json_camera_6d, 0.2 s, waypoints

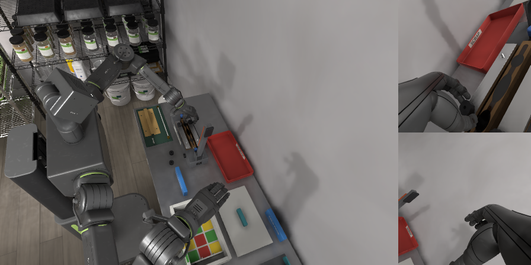R 22 183 658, 27 22 94, 60 -80 2, 81, tips 13 -10 103, 18 89 104, 3 90 105, -11 90 102, -24 88 86. L -52 -59 1340, -9 59 80, -100 -5 -7, 26, tips 14 -22 103, 20 -61 105, 6 -61 105, -8 -34 53, -18 -33 49. Base. Camera 1978, 7 -59 -80
{"right": {"position": [0.022, 0.183, 0.658], "rotation": [-0.749, -0.561, 0.352, 0.604, -0.797, 0.016], "gripper": 0.081, "thumb": [0.013, -0.010, 0.103], "index": [0.018, 0.089, 0.104], "middle": [0.003, 0.090, 0.105], "ring": [-0.011, 0.090, 0.102], "little": [-0.024, 0.088, 0.086]}, "left": {"position": [-0.052, -0.059, 1.340], "rotation": [-0.001, 0.806, -0.592, -0.996, -0.052, -0.068], "gripper": 0.026, "thumb": [0.014, -0.022, 0.103], "index": [0.020, -0.061, 0.105], "middle": [0.006, -0.061, 0.105], "ring": [-0.008, -0.034, 0.053], "little": [-0.018, -0.033, 0.049]}, "base": [0.000, 0.000, 0.000]}

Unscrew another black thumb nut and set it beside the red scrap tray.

{"right": {"position": [0.023, 0.184, 0.658], "rotation": [-0.749, -0.561, 0.353, 0.605, -0.796, 0.016], "gripper": 0.081, "thumb": [0.013, -0.010, 0.103], "index": [0.018, 0.089, 0.104], "middle": [0.003, 0.090, 0.105], "ring": [-0.011, 0.090, 0.102], "little": [-0.024, 0.088, 0.086]}, "left": {"position": [-0.050, -0.060, 1.341], "rotation": [-0.381, 0.729, -0.569, -0.921, -0.350, 0.168], "gripper": 0.034, "thumb": [0.012, -0.014, 0.105], "index": [0.020, -0.061, 0.105], "middle": [0.006, -0.061, 0.105], "ring": [-0.008, -0.034, 0.054], "little": [-0.017, -0.032, 0.050]}, "base": [0.000, 0.000, 0.000]}
